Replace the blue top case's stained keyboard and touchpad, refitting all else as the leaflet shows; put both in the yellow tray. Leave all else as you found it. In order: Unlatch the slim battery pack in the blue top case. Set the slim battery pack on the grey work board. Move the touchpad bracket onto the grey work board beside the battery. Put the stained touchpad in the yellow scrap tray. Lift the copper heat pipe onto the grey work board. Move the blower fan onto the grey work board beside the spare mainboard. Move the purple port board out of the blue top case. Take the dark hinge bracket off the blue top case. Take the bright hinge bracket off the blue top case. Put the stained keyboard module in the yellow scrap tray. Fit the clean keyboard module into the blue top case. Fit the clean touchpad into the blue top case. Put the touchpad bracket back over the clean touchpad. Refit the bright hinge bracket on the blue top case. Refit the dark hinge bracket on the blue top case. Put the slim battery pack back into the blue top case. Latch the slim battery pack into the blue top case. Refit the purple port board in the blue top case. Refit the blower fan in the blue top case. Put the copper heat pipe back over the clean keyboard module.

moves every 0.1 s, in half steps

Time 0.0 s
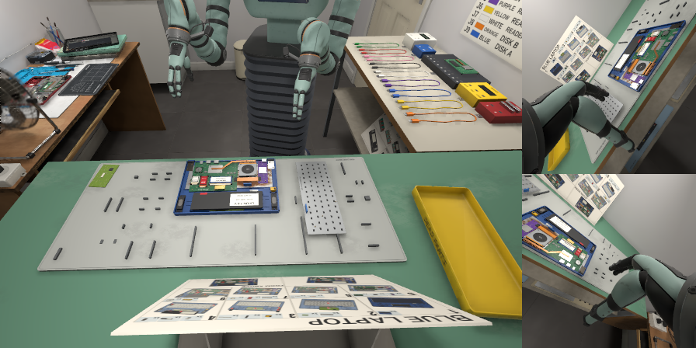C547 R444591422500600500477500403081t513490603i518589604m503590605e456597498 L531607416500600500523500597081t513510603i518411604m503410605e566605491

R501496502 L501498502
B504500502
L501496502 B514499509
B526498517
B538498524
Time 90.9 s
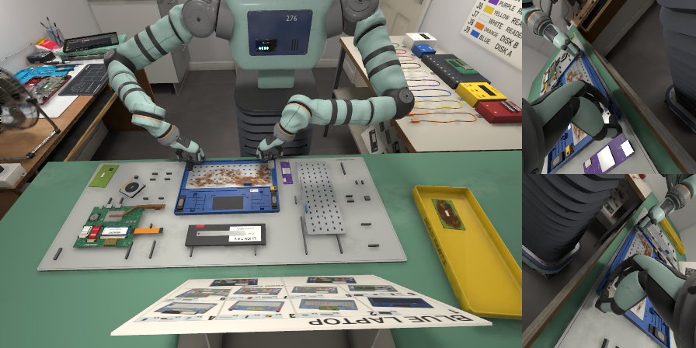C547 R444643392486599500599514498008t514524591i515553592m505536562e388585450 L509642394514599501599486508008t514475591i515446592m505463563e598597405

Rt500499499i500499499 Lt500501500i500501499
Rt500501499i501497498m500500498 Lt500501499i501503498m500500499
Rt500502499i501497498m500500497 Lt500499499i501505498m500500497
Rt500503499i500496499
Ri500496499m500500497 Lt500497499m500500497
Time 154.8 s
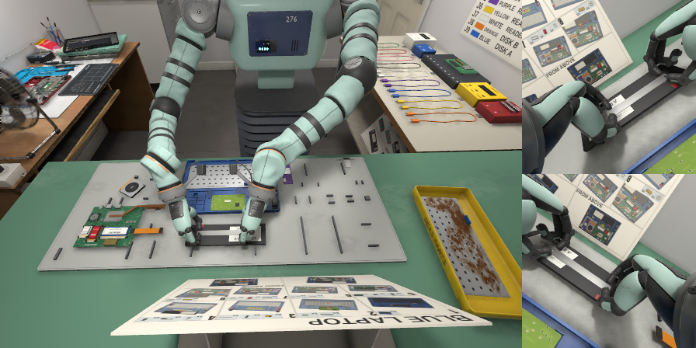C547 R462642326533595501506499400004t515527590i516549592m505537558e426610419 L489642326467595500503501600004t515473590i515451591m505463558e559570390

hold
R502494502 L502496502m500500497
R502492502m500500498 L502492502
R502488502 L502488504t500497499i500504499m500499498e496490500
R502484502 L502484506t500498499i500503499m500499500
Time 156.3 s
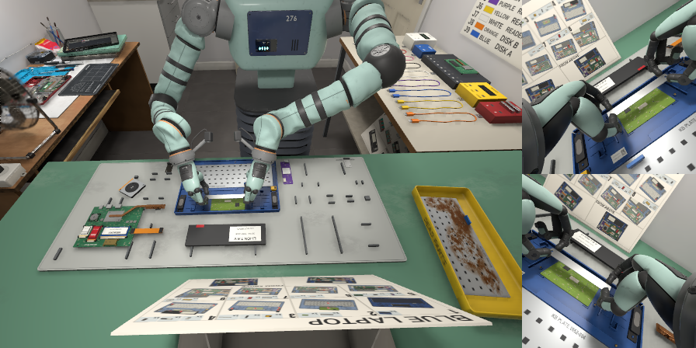C547 R464637352532595501507498400004t514526591i516549592m505537554e417616438 L490637353467594499502502600004t515474591i516452592m505463555e571563387

R503520538 L503520538
R502524518 L502524520t500496498i500504498
R502514506 L502516508t500497499i500503499m500500501
Lm500500502
Lt500496498
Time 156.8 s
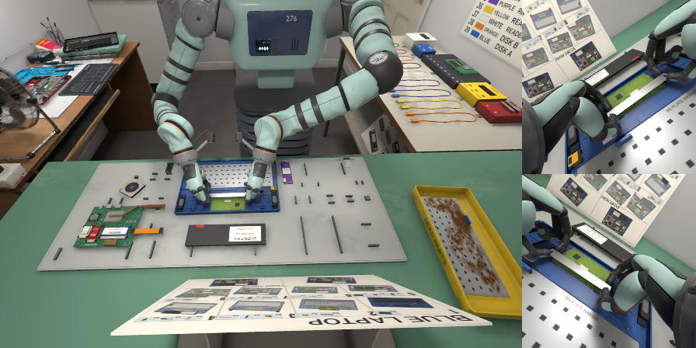C547 R464641356532595501507499400004t515526591i516549592m505537554e416618444 L491642357467594500502501600004t515474591i515452592m505463556e572567388

hold
hold
hold
R502498502
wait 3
R504502502 L504502500
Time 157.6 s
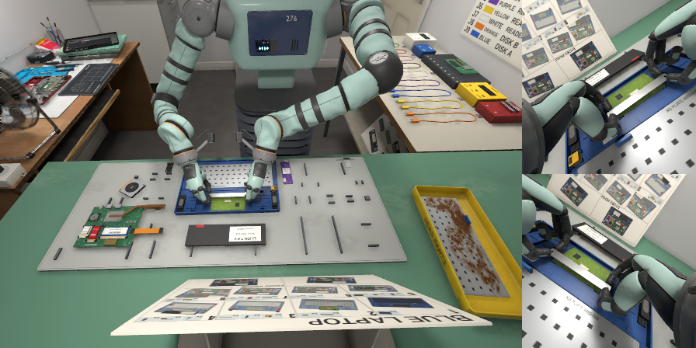C547 R464641356532595501507499400004t515526591i516549592m505537554e417618444 L491642357467594500502501600004t515474591i515452593m505463556e572567388

R504506500500502500500 L504506498500502500500
R502506500 L504506500
R502504502 L502504502
R502502502
Rt501505498 L502502502
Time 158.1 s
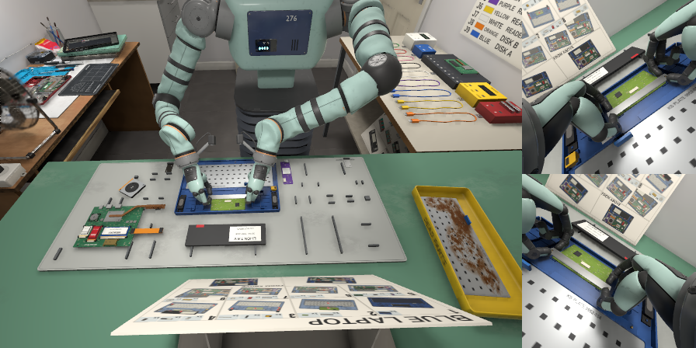C547 R465644356533595501507499400004t515527591i516549592m505537554e417618444 L491643356467595500503501600004t515474591i515452593m505463556e572568388

hold
hold
Rt500503499i500498499 Lt500498500i501502499
Rt500501500i500499500 Lt500499500i500501500
Rt500499500i500501500 Lt500501500i500499500
R502496502t500498500i500502500 Lt500502500i500498500
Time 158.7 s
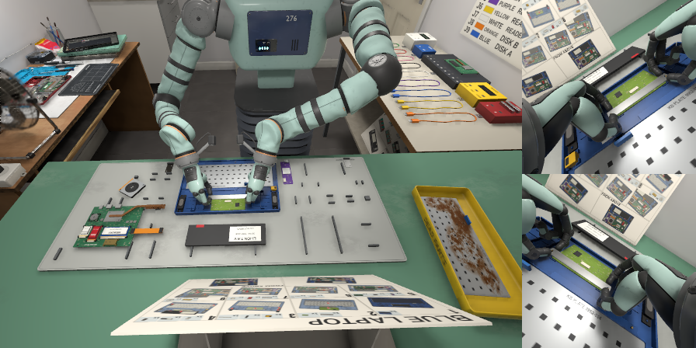C547 R465644356533595501507499400004t514526591i515549592m505537554e417618444 L491644356467595500503501600004t515474591i515452592m505463556e572568388

Rt500497500i500503500 Lt500503500i500497500
Rt500499500i499504500m500500503 L502496502
Rt500501500m500500505 Lt500501500i499496500m500500502
Rm500500505 Lt499498500m500501504
Rm500500505 Lt500498500m500500504
